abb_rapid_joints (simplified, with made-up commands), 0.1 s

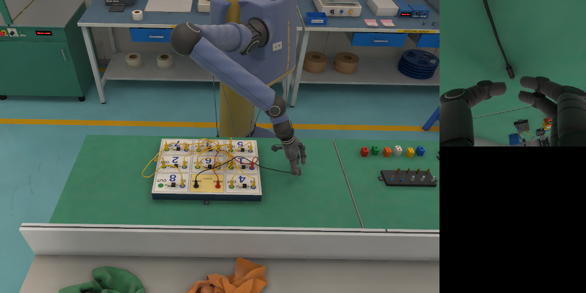R joints -23 117 2 117 -33 15 14, 667 -503 44, 29 31 -90, -48 86 14, 22, tips 0 -23 158, 15 22 159, -15 21 160. Torso joints 554. Base. Camera 1166 -1551 1194, -50 53 -68, 71 70 2
MoveAbsJ [-22.5,116.6,1.7,116.9,-33.1,15.1,14.5], v10, fine, tool0;
g_MoveTo 21.9;
Set_thumb [0.0,-22.8,158.2];
Set_index [15.2,21.8,159.5];
Set_middle [-15.2,21.4,159.8];
Set_torso [554.0];
Set_base [0.0,0.0,0.0];

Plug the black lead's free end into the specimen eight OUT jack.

MoveAbsJ [-23.1,116.4,1.7,116.8,-32.9,14.7,14.4], v30, fine, tool0;
g_MoveTo 21.5;
Set_thumb [0.0,-23.1,157.9];
Set_index [15.2,22.0,159.5];
Set_middle [-15.2,21.1,159.6];
Set_base [0.0,-0.1,0.0];
